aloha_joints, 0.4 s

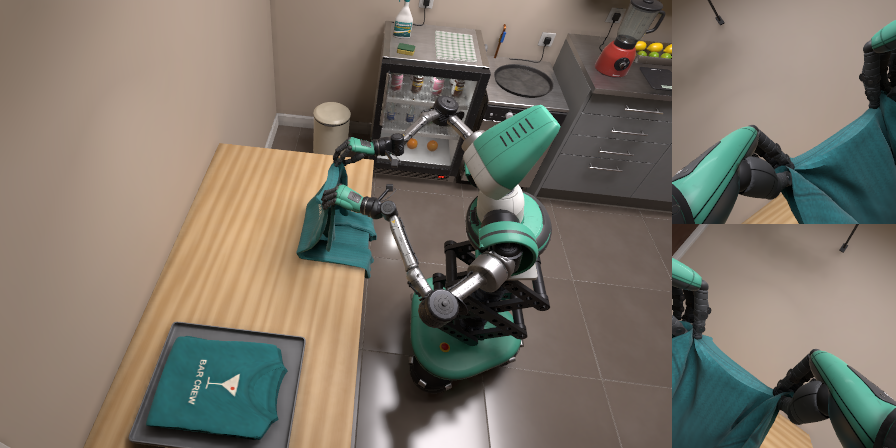R joints 120 55 -95 118 23 -48 84, 642 -94 288, 68 22 -69, 68 14 72, 0, tips 12 40 124, 22 51 126, 3 54 126, -12 47 122, -28 49 109. L joints 94 51 -67 116 24 -53 66, 650 90 282, 67 -23 -71, -69 15 -71, 0, tips 14 -39 125, 21 -53 126, 3 -54 126, -12 -48 122, -28 -50 110. Torso joints 152. Base. Camera 537 1141 1364, 5 -66 -75, -99 -13 5
[1.641, 0.896, -1.172, 2.022, 0.421, -0.925, 1.157, 0.00, 0.014, -0.039, 0.125, 0.021, -0.053, 0.126, 0.003, -0.054, 0.126, -0.012, -0.048, 0.122, -0.028, -0.050, 0.110, 2.095, 0.964, -1.666, 2.060, 0.403, -0.840, 1.459, 0.00, 0.012, 0.040, 0.124, 0.022, 0.051, 0.126, 0.003, 0.054, 0.126, -0.012, 0.047, 0.122, -0.028, 0.049, 0.109, 0.152, 0.000, 0.000, 0.000]

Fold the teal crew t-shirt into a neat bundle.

[1.523, 0.965, -1.168, 2.171, 0.247, -0.955, 1.274, 0.00, 0.020, -0.077, 0.105, 0.019, -0.030, 0.115, 0.005, -0.043, 0.120, -0.012, -0.047, 0.121, -0.028, -0.049, 0.110, 2.003, 1.032, -1.666, 2.204, 0.234, -0.906, 1.549, 0.00, 0.020, 0.075, 0.104, 0.018, 0.028, 0.115, 0.005, 0.041, 0.120, -0.012, 0.047, 0.122, -0.028, 0.049, 0.109, 0.152, 0.000, 0.000, 0.000]
